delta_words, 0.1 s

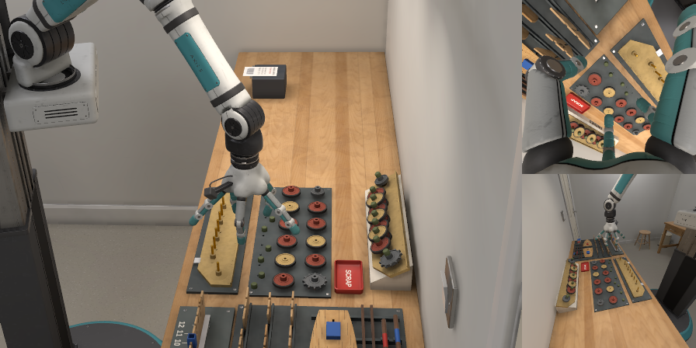R -66 990 1427, -1 100 0, 19 0 98, 102, tips 0 -63 147, 112 -36 130, 34 46 147, -34 46 147, -112 -36 130. Base. Camera 1173, -2 52 85, 100 4 0

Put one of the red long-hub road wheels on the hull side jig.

R right 43 down 27 away 18 cw 4 close 4t500507499i499500501m496496499r504496499l501500501
